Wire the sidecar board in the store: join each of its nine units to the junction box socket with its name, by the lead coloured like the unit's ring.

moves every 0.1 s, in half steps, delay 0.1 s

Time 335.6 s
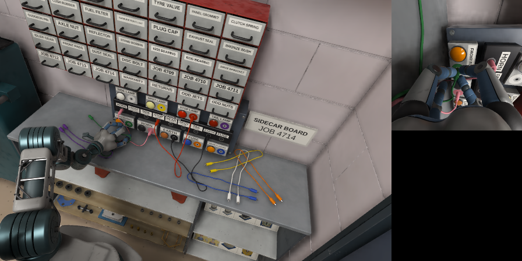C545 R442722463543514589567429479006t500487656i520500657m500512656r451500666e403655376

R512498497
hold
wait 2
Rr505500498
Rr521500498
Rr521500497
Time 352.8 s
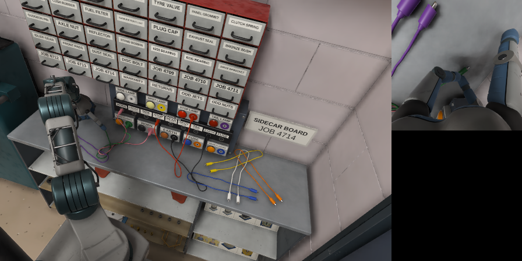C545 R395726482514594531556467576000t500500651i618500643m500516658r381500643e409642399

Rt500502499i502500498m500503500r498500498
Ri502500498m500503500r496500496
Ri502500498m500503500r496500496
Ri502500498m500503500r496500496
Ri502500498m500503500r498500498
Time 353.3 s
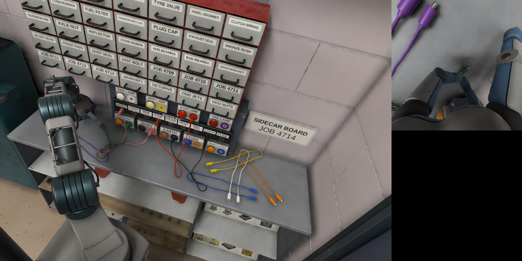C545 R395726482514594531556467576000t500503650i621500641m500520658r377500638e409642399

Ri502500498m500503500
Ri502500498m500503500
Ri502500497m500503500
Ri502500497m500503500
Ri502500498m500503500
Rm500503500
Ri502500498m500503500
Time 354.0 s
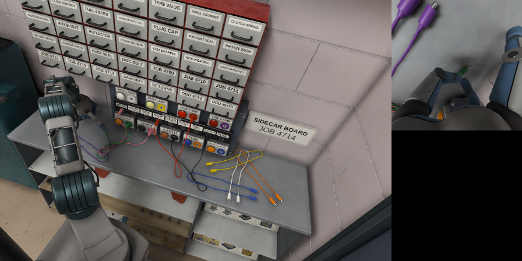C545 R395726482514594531556467576006t500503650i625500637m500528658r376500637e409642399

Ri501500499m500503500
Rm500503500
Rm500503499
Rm500503499
Rm500503499
Rm500504500
Rm500504500
R500500500m500505500
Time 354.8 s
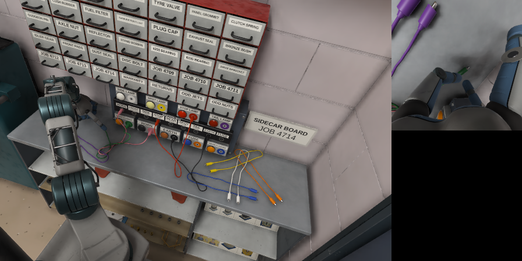C545 R395726482514594531556467576012t500503650i624500637m500534657r376500637e409642399

R499504502m500505500
R499506506500500498500m500505500
R500508508500502498500m500504500
R499508506
R499508506500502498500
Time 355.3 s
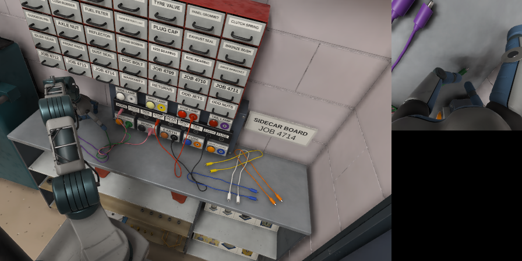C545 R395727484515594530556467576018t500503650i624500637m500540657r376500637e409644400

R499508506501502498500
R499508506501502498500
R499506504
hold
hold
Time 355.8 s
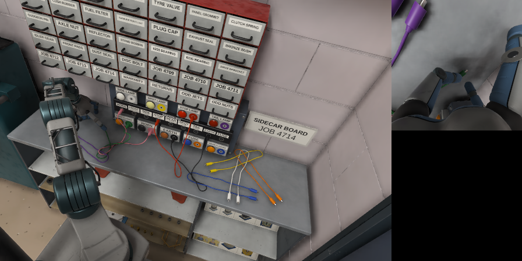C545 R395729485517594530557466575019t500503650i624500637m500541657r376500637e408648402

hold
R500506500
R500512500
R500516500
R500516500
R500514500
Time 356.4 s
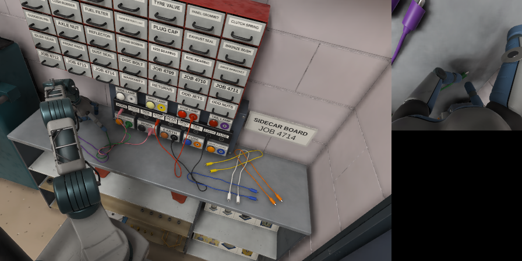C545 R395731485517594531557466575019t500503650i624500637m500541657r376500637e408649402

R500512500
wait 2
Rt500499501
Rt500498501
Rt500497502m500497501
Rt500496502
Rt500496503
Rt500496503m500497501
Rt500496503m500496500
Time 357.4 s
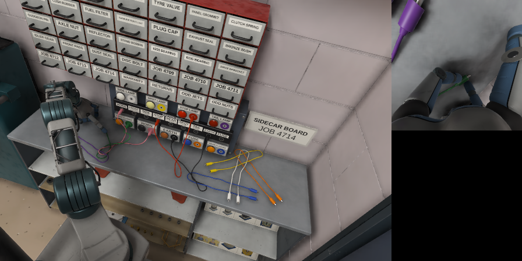C545 R395734485517594531557465575016t500503650i624500637m500538658r376500637e407650403

Rm500496500
Rm500495500
Rm500495500
Rm500495499
Rt500497502m500495499
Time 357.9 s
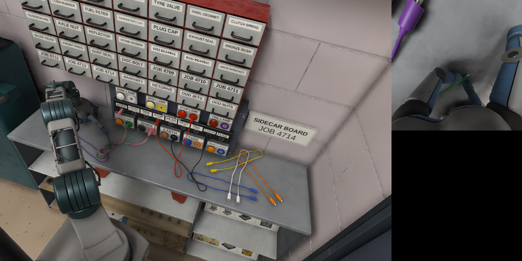C545 R395734485517594531557465575011t500503650i624500637m500533659r376500637e408650403

Rm500494499
hold
Rt500498502m500494499
R499504496t500498501m500493498
R498504484t500499501m500493498
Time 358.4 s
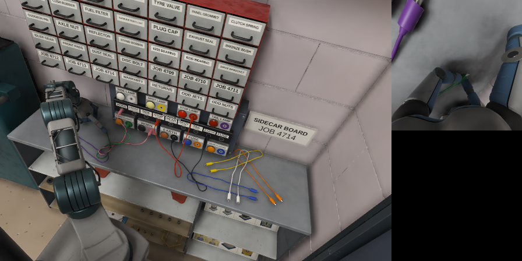C545 R395733485517594531557465574008t500502650i624500637m500530659r376500637e408650403

R495504470t500499500m500492497
R492504459
R490504451t500500501
R489502447t500501500
R489502447
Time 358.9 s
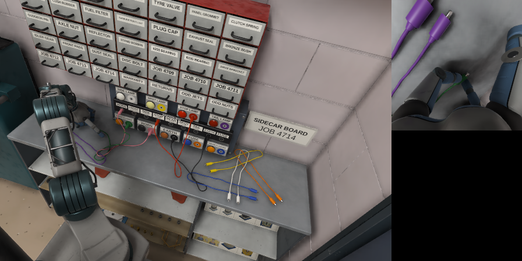C545 R393734476516594531557465574007t500503650i624500637m500529658r376500637e406643398

R491504449
R491502449
R491502449
R490502451
R492502461
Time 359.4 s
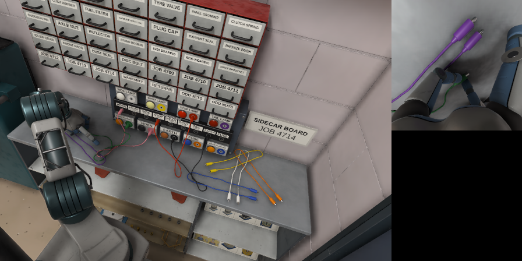C545 R390734462516594531557465575007t500503650i624500637m500529658r376500637e404633388

R496502474
R499502488
hold
R500502498
hold
Rm500503500
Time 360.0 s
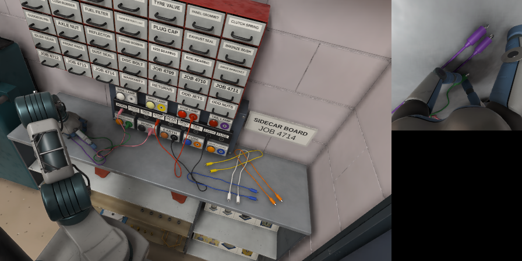C545 R390734459517594531557465575007t500503650i624500637m500529658r376500637e403631386

Rm500503499
Rm500503499
Rt500499500m500503499
Rm500504500
Rt500497501m500505500
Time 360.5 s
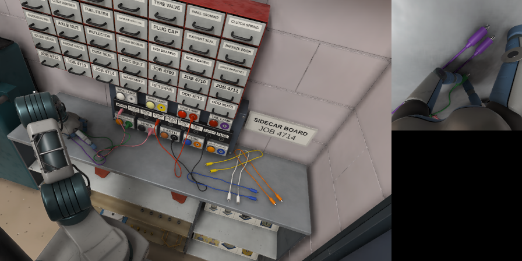C545 R389734458517594531557466575012t500504649i624500637m500535658r376500637e403631386

Rt500497502m500504501
Rt500497503m500502501
Rt500497503
Rt500497503
hold
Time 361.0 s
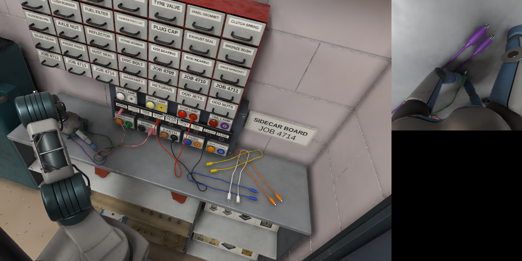C545 R390734458517594531557465575017t500503650i624500637m500539659r376500637e403631386

hold
R500492500
R500480500t500498501
R504468499499502502500t500500499
R508464498495504503500t500502498m500500499
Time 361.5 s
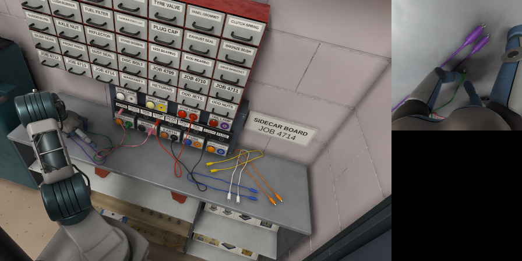C545 R389731458516594531557466575019t500501652i624500637m500538659r376500637e404630385

R514458499490508509500
R519454495486510512500
R523454494484510512500
R519460495486508512500
R514472499490508509500
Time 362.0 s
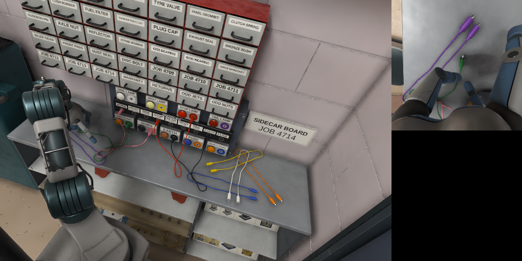C545 R394719457510598520565478573017t500502650i624500637m500538658r376500637e411625384

R510484500493504506500t500501500
R504494499
hold
hold
hold
R499504504498494500500t500477508i500500501m500487500r500500501
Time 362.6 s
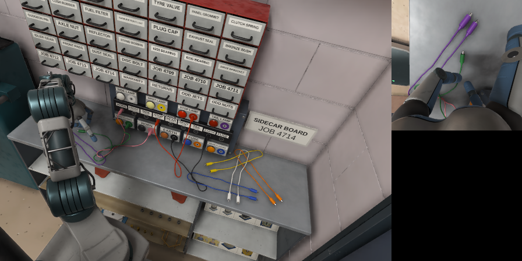C545 R395716457507599515567484572016t500503650i624500637m500538658r376500637e414624385

R496510507498484499500
R495520514496470499500t500481506m500487500
R492526516494460499500t500494501m500499499
R493530520492454500500t500503498i498500502m500496497r502500502
R491530521494454499500t500500499i499500500m500497499r501500500
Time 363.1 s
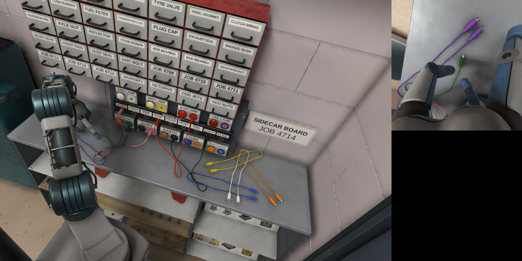C545 R394720459505599513552486585026t500481658i624500638m500526658r376500638e415627389

R494526516494462501500t500504498i499500501m500489497r502500501
R495522512496468501500t500507496i495500504m500485494r505500504
R498522507496474501500t500510495i493500506m500483493r507500505
R499520502498478500500t500507496m500489494r507500505
R502520500498482500500t500503499i493500505m500495498r507500505
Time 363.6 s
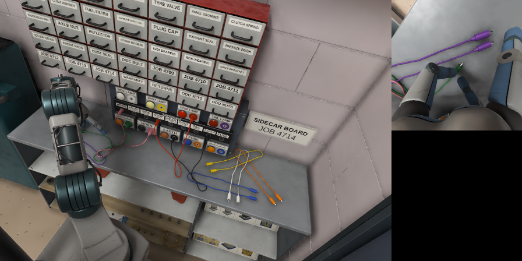C545 R392728463501600509518491598001t500490652i618500643m500510651r382500642e416633397

R500520500498482500500t500489506i507500494m500511507r496500497
R500518500498484499500i508500493m500511507
R502512500498488499500t500490504m500511506r494500496
R501510498498494500500m500507504r496500497
Rt500495502r497500497
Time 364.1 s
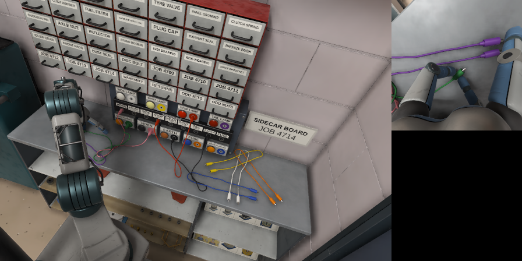C545 R392731463501600507504493600015t500484656i623500639m500519657r379500641e417635398

R502506500t500494503m500501501r497500498
Rt500493503
Rt500499503m500494500
Rt500500502
Rt500501502m500494500
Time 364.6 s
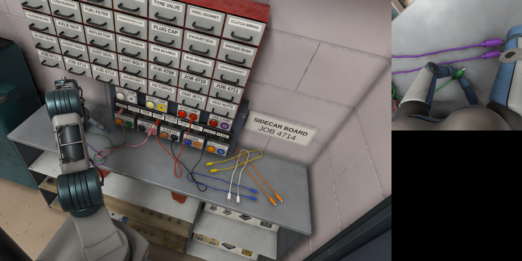C545 R392731463500600507503493600015t500485656i624500638m500519658r376500638e417634399

Rt500502501m500494499
Rt500503501m500499499
Rt500502499i499500501m500492496
Rt500505496i495500504m500486492r504500503
Rt500508494i493500506m500479488r507500506
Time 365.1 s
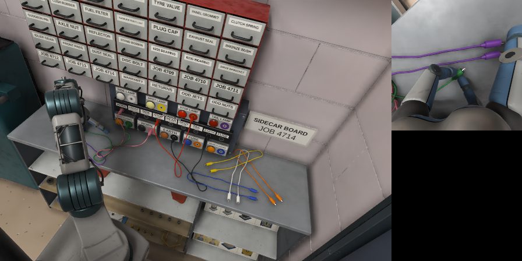C545 R392731462500600506503494600009t500488657i624500638m500516658r376500638e417634398

Rm500481489
Rt500508496i493500505m500483490r507500505
Ri493500505m500483491r507500505
Ri493500505r507500505
Ri493500505r507500505
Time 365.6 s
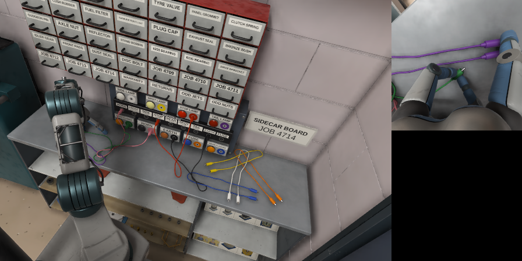C545 R392732463500600507503493600007t500488655i615500645m500513657r385500645e417635399

Ri493500505r507500505
Ri493500505r507500504
Ri493500504r507500504
Ri493500504r507500504
R501496496i493500504r507500503
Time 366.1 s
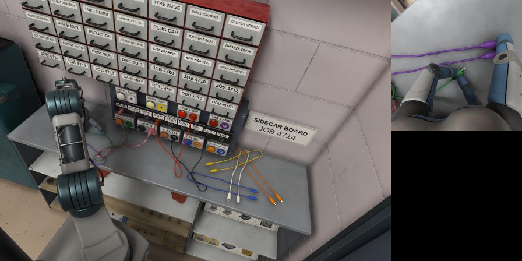C545 R392731463500600507503493600007t500487655i610500649m500513657r396500653e417634399

R500484492i493500504e490492486
R494476485500508498500i492500504m500483490r504500502e489488480
R488472478500516498500i493500504
R485470473498528500500
R479468466497542503500
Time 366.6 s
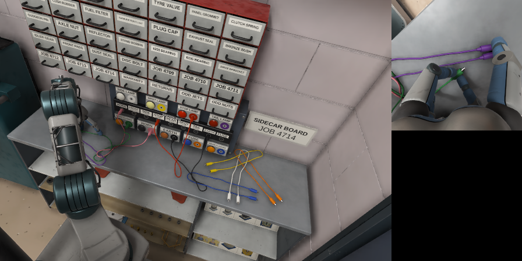C545 R391727460501600507509493599007t500487656i601500654m500513657r402500656e416632395

R474470455497554503500
R467472448497562503500
R462486447495566503500
R461502450494566501500
R465514457494560501500
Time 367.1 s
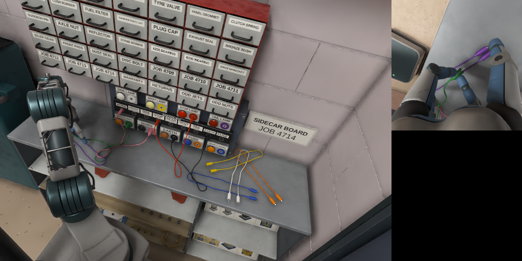C545 R383720448500600503556497583007t500487656i599500655m500513657r403500656e412626386

R466520463496550501500
R474522471496538501500
R480520478498528500500
R488522484500518500500
R492526485500508500500
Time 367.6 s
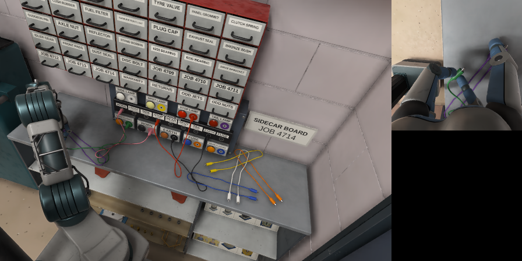C545 R375726438500600500586500551007t500487656i598500656m500513657r403500656e406627382

R496526491
R498520492
R499512496
R500504498
hold
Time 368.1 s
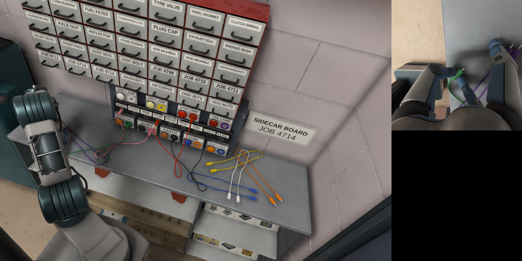C545 R374731436501600500587500549007t500487656i598500656m500513657r403500656e405628383

hold
R501500498517500510500t500507496i499500500m500485491
R503500495531502519500t500505498m500488494
R504498491538500521500t500504498m500491495
R505500495540500521500t500503499m500493497
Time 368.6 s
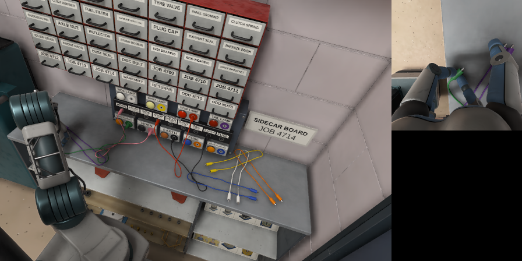C545 R374731436491599515587500549007t500486656i597500656m500513657r403500656e407624378

R505500495540500521500t500503499i501500500m500494497r499500499
R502502493538500521500i503500499m500495497r497500498
R501504494538500521500t500502499i505500498m500495498r495500497
R503504495540500521500i506500497m500496498r493500497
R503506495540500521500i506500496r493500497
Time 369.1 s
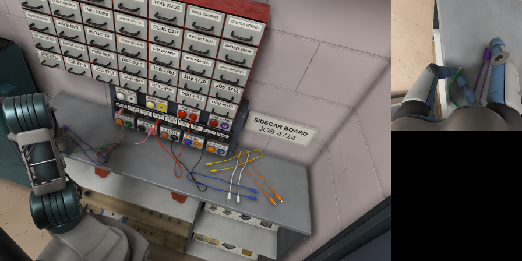C545 R375731435473583548587500549008t500486656i601500654m500513657r400500654e411617367

R503508497538500521500i506500497m500497498r494500497
R501510498538500521500i505500497m500497499r496500497
R499512496538500521500i504500498r497500498
R499514496538500521500i503500498r497500498e496572594
R502514500538500520500e489590614
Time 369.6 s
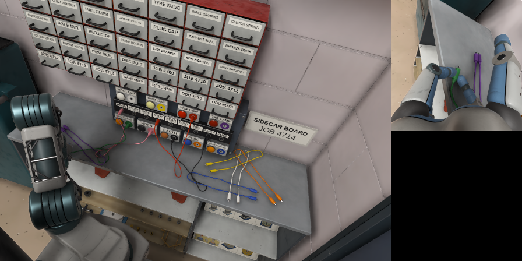C545 R374732434458551575587500549009t500486656i609500650m500514657r392500650e409627381

R505516503538502520500t500501500r498500499e464606606
R505518503536500520500i501500499r498500499
R500514498527498516500i501500499
hold
hold
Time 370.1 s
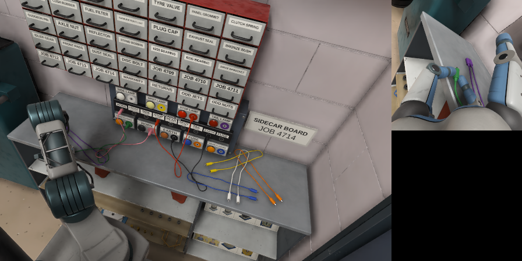C545 R375733434453524585587500549010t500485657i610500649m500514658r389500649e401647397

hold
Rt500506497i502500499m500492496r499500499
Rt500515491i501500500m500478486
Rt500525483i498500502m500464472r501500501
Rt500529478i494500504m500457463r506500503
Rt500528480i495500503r507500504
Rr505500503
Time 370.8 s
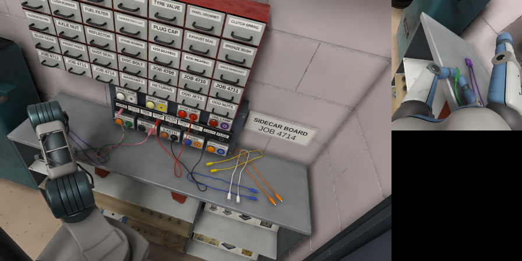C545 R375733434453524585587500549007t500487655i610500649m500513657r390500649e401648397

Rt500526484i495500502r505500503
hold
Ri485500507
Rt500526483i480500508
Ri480500508
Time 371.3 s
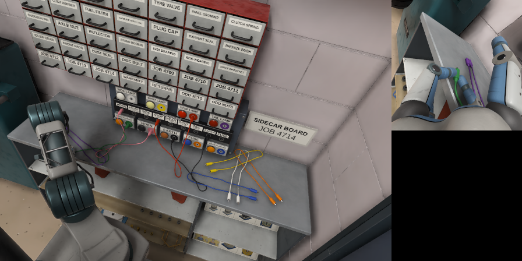C545 R375733434453524585587500549007t500487656i601500654m500513657r397500653e401648397

Ri480500506
Ri479500505m500458464
Ri479500504
Ri479500503
Ri479500501
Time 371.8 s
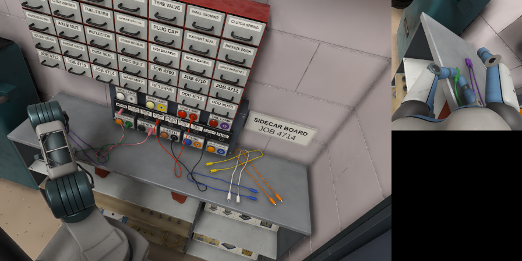C545 R375733434453524585587500549007t500487656i571500664m500513657r397500654e401648397

hold
hold
hold
Re489496482
Re485494471
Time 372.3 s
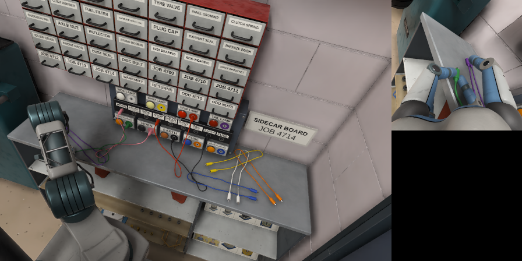C545 R375733434453524585587500549007t500487656i550500665m500513657r397500654e401648397

Re484496469
Re484498469
Re484500467
Re484506467
R498504500e481502464
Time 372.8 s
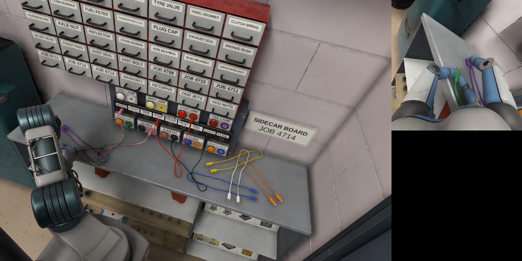C545 R375733434452524584587500549007t500487656i550500665m500513657r397500654e397647389

R498492499e488494468
R497480495
R498464490498506499500
R494454485493508498500
R490436476489512497500
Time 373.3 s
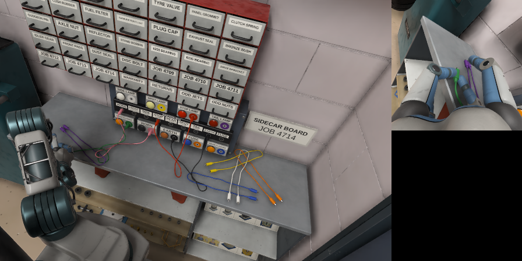C545 R375729433453525585588500548007t500487656i550500665m500513657r398500654e395642381

R489418474484518496500
R492400485484520494500
R503396505482522492500
R528408530480522493500
R548428546482520494500e564456433
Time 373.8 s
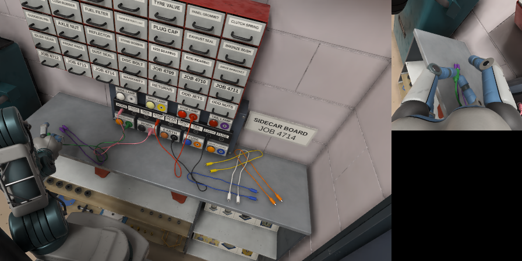C545 R374707429468538587594501534007t500487656i550500665m500513657r398500654e403616349

R568460559484518494500e548482476
R575482560486514495500e532496504
R569494555491510496500
R556496542493508498500
R538498528496506499500
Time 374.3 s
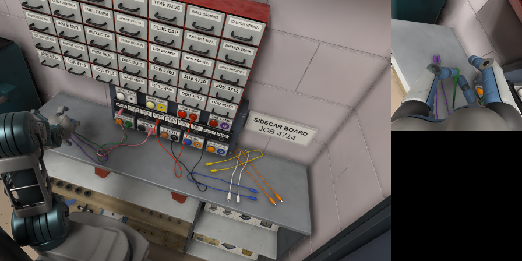C545 R390697443483551584598500520006t500487656i550500665m500513657r398500654e415610343

R523498517
R510498508500502500500
R502500501
hold
hold
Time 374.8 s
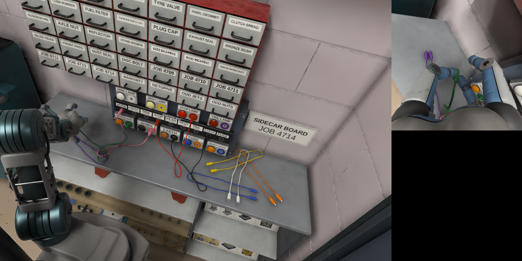C545 R396697448485553584599500517006t500487656i550500665m500513657r398500654e417610345

Ri502500498r509500504
Ri480500497r505500502
Rr520500508
Ri480500496r520500507
Ri483500495r520500506
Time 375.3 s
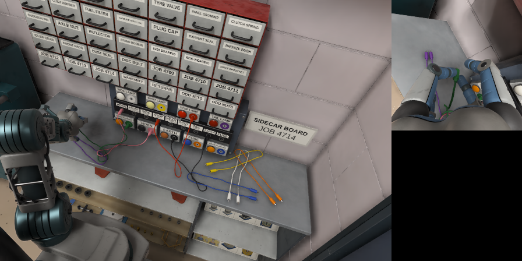C545 R396697448486553584599500517006t500487656i535500663m500513657r409500659e417610345

Ri488500495r521500505
Rr521500503
Rr521500502
Rr521500501
hold
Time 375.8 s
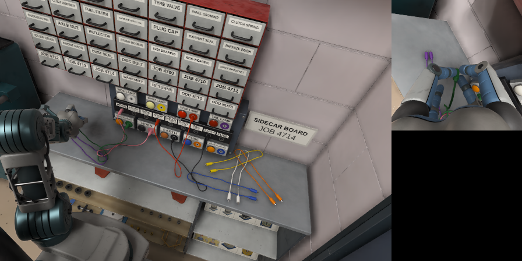C545 R396697448486553584599500517006t500487656i521500657m500513657r440500665e417610345

hold
B496500500
B484500500
B472500499
B468500499
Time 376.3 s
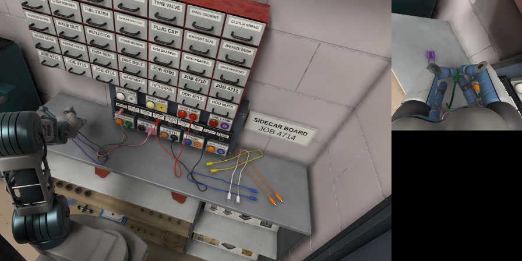C545 R395697444486553584599500517006t500487656i521500657m500513657r451500665e416610342

B476500500
hold
hold
hold
hold
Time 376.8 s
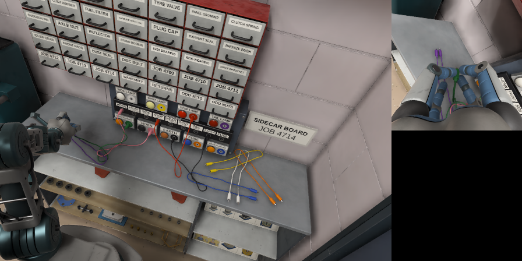C545 R392697436486553584599500517006t500487656i521500657m500513657r451500665e413610333

hold
hold
R513500501501502496500
R527498502503504487500
R547498505507508478500
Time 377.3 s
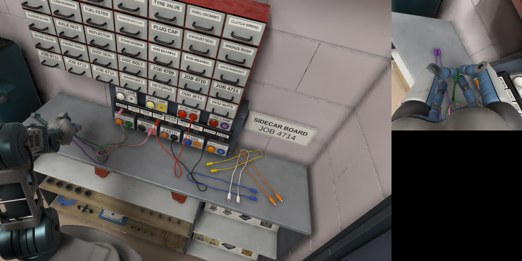C545 R395697436489553584599496516006t500487656i521500657m500513657r451500665e413610333

R564498507511512470500
R587498510513514460500
R606498513515518451500
R618502518518522446500
R621506524520524446500
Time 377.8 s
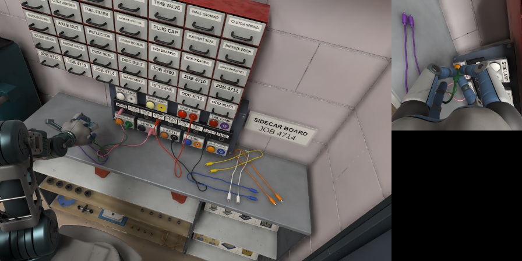C545 R417696439515542589593463502006t500487656i521500657m500513657r451500665e411612337

R612514530521524452500
R599520533521522458500
R578522534519520467500
R562520536517518475500
R544514538513512485500
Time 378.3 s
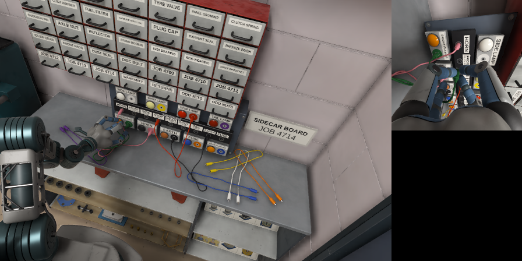C545 R443700448544516588570433477006t500487656i521500657m500513657r451500665e405630359

R533510541508508490500
R523504544
R517504545
R513500538
R509500527
